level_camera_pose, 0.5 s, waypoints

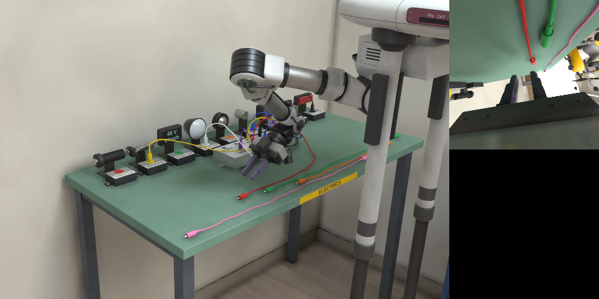R 84 675 1515, -61 57 -55, 68 1 -74, 26. Base. Camera 732, 0 37 93, 100 -1 0
R521669629439557445568501426026 B500500500

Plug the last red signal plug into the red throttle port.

R518678617440552439571500430026
